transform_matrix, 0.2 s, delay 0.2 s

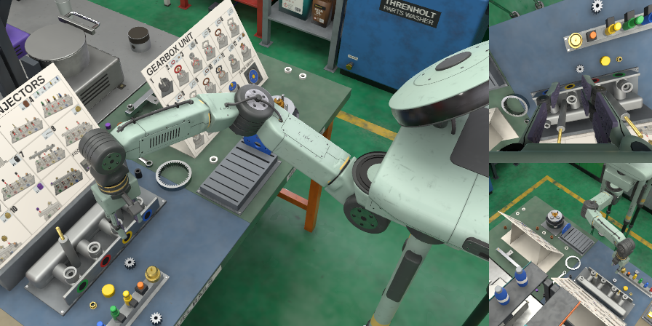R 689 337 163, -1 -1 -100, 29 96 -1, 38. Base. Camera 114 749 1143, 34 -55 -77, -86 -52 -1
matrix: -0.957 0.291 -0.012 0.689 0.291 0.957 -0.008 0.337 0.009 -0.011 -1.000 0.163; gripper: 0.038
base: 0.000 0.000 0.000

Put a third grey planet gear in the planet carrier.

matrix: -0.961 0.277 0.002 0.695 0.277 0.961 0.004 0.366 -0.001 0.004 -1.000 0.101
